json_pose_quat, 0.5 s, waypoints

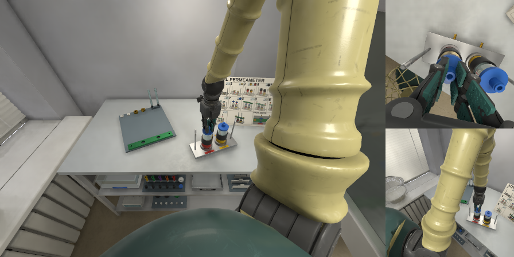R 483 -447 174, 0 1 -100, -31 -95 -1, 15. Head -39 45. Camera 113 -52 706, 55 -44 -71, -63 -78 0
{"arm": {"position": [0.483, -0.447, 0.174], "rotation": [0.003, -0.988, 0.154, -0.001], "gripper": 0.015}, "head": [-0.677, 0.792]}

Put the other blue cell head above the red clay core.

{"arm": {"position": [0.482, -0.447, 0.168], "rotation": [0.003, -0.988, 0.152, -0.001], "gripper": 0.030}, "head": [-0.675, 0.791]}
